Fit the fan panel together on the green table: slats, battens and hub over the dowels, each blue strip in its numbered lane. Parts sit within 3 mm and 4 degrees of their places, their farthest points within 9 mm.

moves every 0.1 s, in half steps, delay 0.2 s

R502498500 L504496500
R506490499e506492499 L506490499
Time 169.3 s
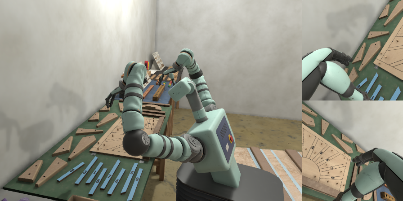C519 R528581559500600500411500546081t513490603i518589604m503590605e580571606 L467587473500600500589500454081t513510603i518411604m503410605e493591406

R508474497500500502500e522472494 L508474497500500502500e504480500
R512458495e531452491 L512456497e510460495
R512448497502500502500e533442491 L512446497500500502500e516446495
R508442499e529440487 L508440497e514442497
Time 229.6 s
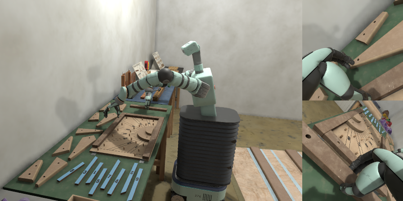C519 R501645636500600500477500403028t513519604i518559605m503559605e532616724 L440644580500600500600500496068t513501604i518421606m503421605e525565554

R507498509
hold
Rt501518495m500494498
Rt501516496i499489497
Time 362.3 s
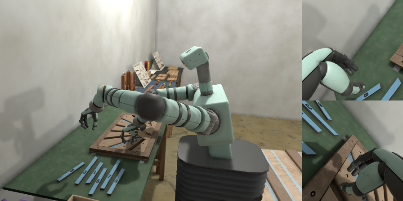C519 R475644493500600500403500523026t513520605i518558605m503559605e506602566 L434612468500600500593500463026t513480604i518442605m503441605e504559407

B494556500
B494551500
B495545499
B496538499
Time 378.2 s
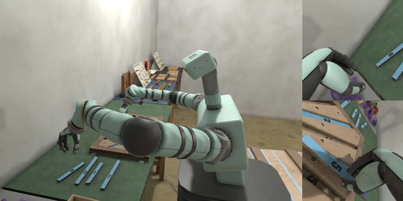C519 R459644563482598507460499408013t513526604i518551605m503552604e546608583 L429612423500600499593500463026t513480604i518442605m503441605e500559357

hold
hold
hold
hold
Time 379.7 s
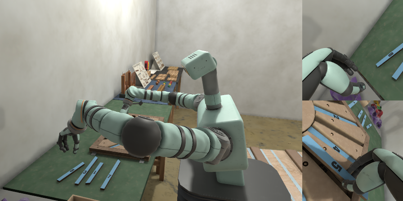C519 R460648565485599507462501407013t513526604i518551605m503552604e545609582 L429612423500600499593500463026t513480604i518442605m503441605e500559357

R510512495
R510508497
R506502497
hold
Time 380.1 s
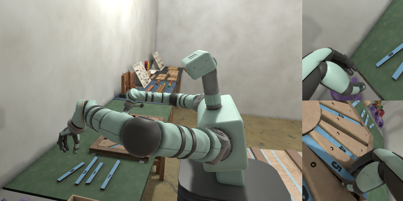C519 R462652565485599507462501407013t513526604i518551605m503552604e547611583 L430612423500600499593500463026t513480604i518442605m503441605e500559357

R504498498
hold
Rt501510497i500493498m500498500
Rt500503499i500498499m500499500
Rt500499500i500501500m500501500
Rt500499500i500501500
Rt501499500i500502500m500502500
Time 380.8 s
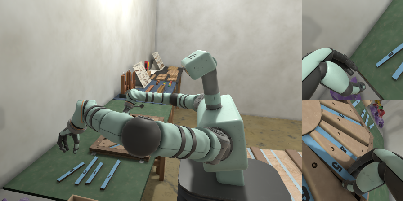C519 R462652565485599507462500407014t512526604i517551605m503552605e547611583 L429612423500600499593500463026t513480604i518442605m503441605e500559357

Rt501498500i500503500m500503500
Rt501498500i500504500
Rt500498500
Rt500499500i500504501
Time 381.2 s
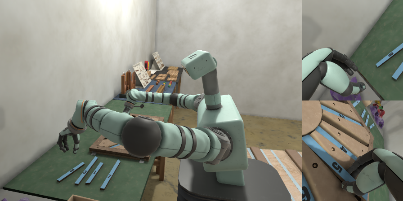C519 R462652565485599507462500407018t512523604i517552605m503554605e547611583 L430612423500600499593500463026t513480604i518442605m503441605e500559357

hold
Ri500503501
R502494496
R496474480500506498500
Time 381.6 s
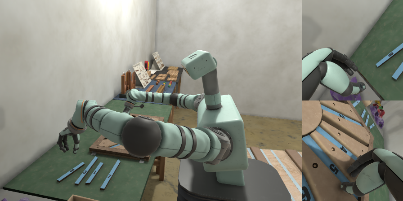C519 R462652564485599507462500407021t512522604i517555605m503556605e547611583 L430612423500600499593500463026t513480604i518442605m503441605e500559357

R490454461500516498500t500499500i500503500m500502500
R484458433498526498500i500502500
R478476412498534496500m500502500
R476488406498536496500
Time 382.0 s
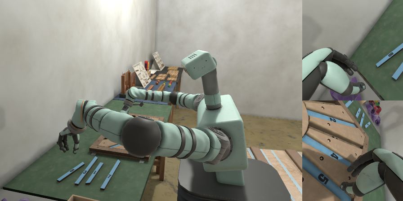C519 R460646558487599508455501411023t512521604i517558606m503557605e547609583 L429612423500600499593500463026t513480604i518442605m503441605e500559357

R474494406496536498500
R476496410496534498500t500499501
R478496412496534498500
R478496412496534498500
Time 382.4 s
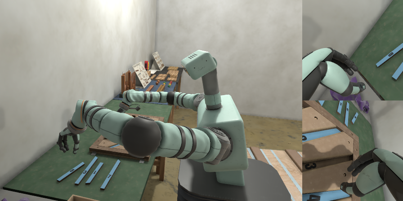C519 R454644538492599509432501426025t512521604i517559606m503558605e541607580 L429612423500600499593500463026t513480604i518442605m503441605e500559357

R478496412496534498500t501500500m500501501
R476496408496536498500
R474498406496538498500
R473498400496540500500
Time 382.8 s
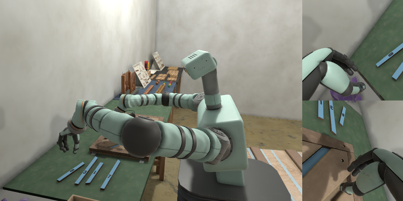C519 R449644518496600508415501447026t512520605i517559606m503559605e530607573 L430612423500600499593500463026t513480604i518442605m503441605e500559357

R475496396494542501500
R472496390494544499500
R470496386494546501500
R470498384494546501500
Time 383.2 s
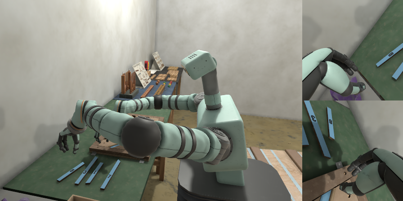C519 R442644496499600505403501475026t513520605i517559606m503559606e516607558 L429612423500600499593500463026t513480604i518442605m503441605e500559357

R472502388494544501500
R480510407496538502500
R486516435496528502500
R493510468
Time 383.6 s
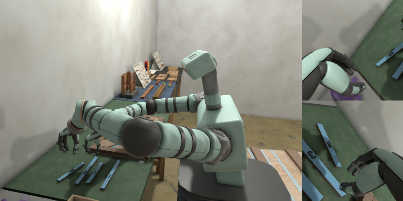C519 R435645470501600502400501509026t513520605i517559606m503559606e504606531 L429612422500600500593500463026t513480604i518442605m503441605e500559357

R501502494498504500500
hold
hold
hold
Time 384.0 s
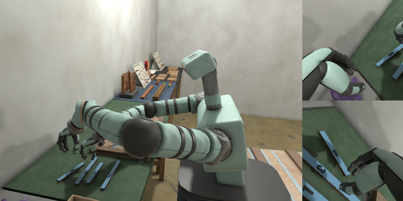C519 R433647464500600500402500518026t513520605i517559606m503559606e503606519 L429612423500600500593500463026t513480604i518442605m503441605e500559358

hold
hold
R502498504
hold
hold
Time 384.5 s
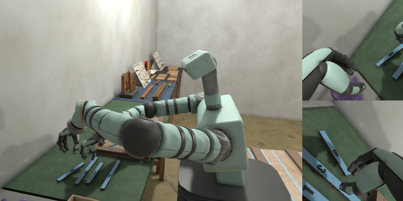C519 R433648464500600500402500518026t513520605i517559606m503559606e503606519 L429612422500600500593500463026t513480604i518442605m503441605e500559357

hold
R504518502
R504538502
R504540502500500502500
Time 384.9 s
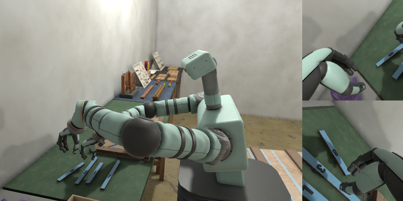C519 R433648464500600500402500518026t513520605i517559606m503559606e503606519 L429612422500600500593500463026t513480604i518442605m503441605e500559357

R504534502t500504500i500496500m500496500
R504524502t500506500i500494500m500494500
R502516502t500506500i500494500m500494500
hold
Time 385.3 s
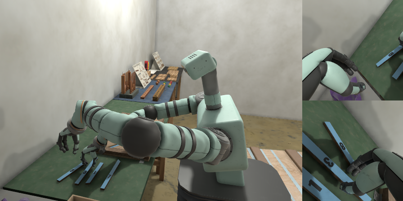C519 R433657464500600500402500518023t513522605i517557606m503557606e504611519 L429612423500600500593500463026t513480604i518442605m503441605e500559357

Rt500505499i500496499m500497499
R502498502t501510497i500493498m501497498
Rt501515495i500491497m501495498
hold
R504496502i500491497m500495498
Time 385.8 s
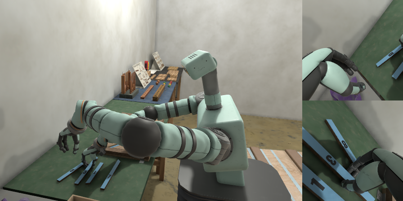C519 R433659464500600500402500518014t513526605i517552605m503553605e504612519 L429612422500600500593500463026t513480604i518442605m503441605e500559357

R504484502
R502468504
R505446508500494500500
R509430515502486500500e495466529
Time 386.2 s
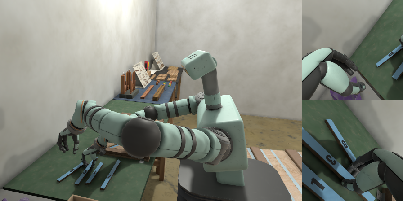C519 R433658464500600500402500518013t513527604i518552605m504553605e504612519 L429612423500600500593500463026t513480604i518442605m503441605e500559357

R515434537502466500500
R521450556504448500500
R524468564504442500500
R522484564504442500500
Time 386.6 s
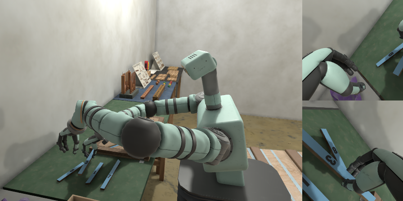C519 R435646468499600501400499505013t513527604i518552605m504552605e503606527 L429612422500600500593500463026t513480604i518442605m503441605e500559357

R521494560504444500500
R521498558504446502500
R521498556504448502500
R521496554504450502500
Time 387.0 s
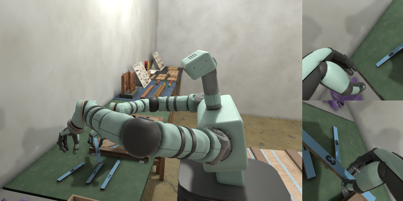C519 R439642482498600504408500462013t513527604i518552605m504552605e509607546 L429612423500600500593500463026t513480604i518442605m503441605e500559357

R519496553502452502500
R519498553502452502500
R519498553504452502500
R519498555504452502500
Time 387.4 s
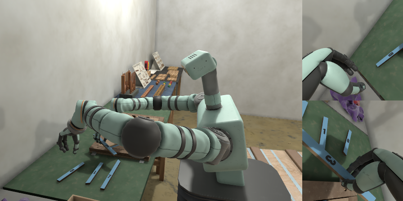C519 R444642495493600506432499427013t513527604i518552605m504552605e517609559 L429612423500600500593500463026t513480604i518442605m503441605e500559357

R521498554502450504500
R521498556502448504500
R521498560502444504500
R524498564502442504500
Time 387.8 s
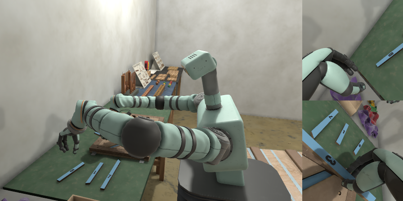C519 R447642506489599505460500408013t513527604i518552605m504552605e521610563 L429612423500600500593500463026t513480604i518442605m503441605e500559357

R524502566500440504500
R522506564500440504500
R519512555500450504500
R516514541502462502500t502513496
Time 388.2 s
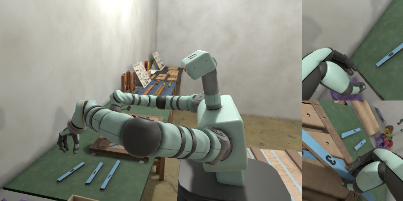C519 R452642519485599499503500400013t513527604i518552605m504552605e523610566 L429612423500600500593500463026t513480604i518442605m503441605e500559357

R510508521502480500500
hold
R504498500
hold
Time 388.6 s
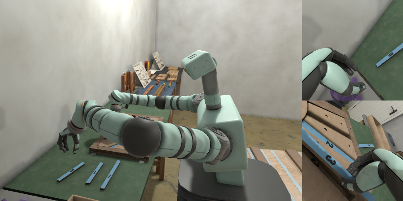C519 R454645528483598494531499405013t514527604i518552605m504552605e522610565 L429612423500600499593500463026t513480604i518442605m503441605e500559357

R502498500
R502498500502498498500
R502500498504496496500
R502504498
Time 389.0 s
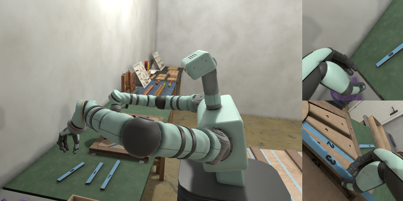C519 R455645528484599495531500405013t514527604i518552605m504552605e522610565 L429612423500600500593500463026t513480604i518442605m503441605e500559357

R504506500
R508510501
R508512503
R510516503
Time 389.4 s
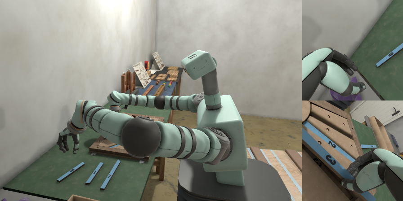C519 R455647528486599496533501406013t514527604i518552605m504552605e521610564 L429612423500600500593500463026t513480604i518442605m503441605e500559357

R510518503
R510514503
R510508503
hold
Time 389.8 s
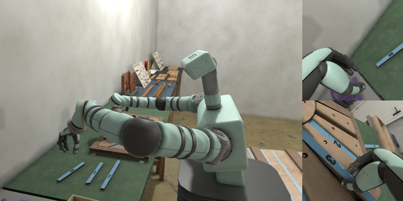C519 R456651529486599496533501406013t514527604i518552605m504552605e523613565 L429612423500600500593500463026t513480604i518442605m503441605e500559357

hold
R504500502500500500500
hold
R502496500
hold
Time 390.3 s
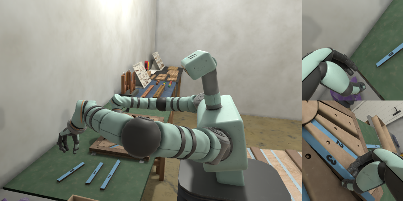C519 R457652529486599496533500405013t513527604i518552605m503552605e524614566 L429612423500600500593500463026t513480604i518442605m503441605e500559357

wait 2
R504498502t501512496i499492497m500497499
Rt501505499i500497499m500499500
R504500502t500499500i500501500m500501500
Rt500499500
Rt500498500i500502500m500502500
Rt500498500i500503500m500503500
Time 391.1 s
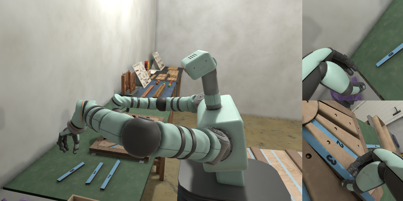C519 R457652529486599496533500405015t513525605i518552605m503553605e524614566 L429612423500600500593500463026t513480604i518442605m503441605e500559357

Rt501496500i500505500m500504500
R504498500i501506501
hold
Ri501505501
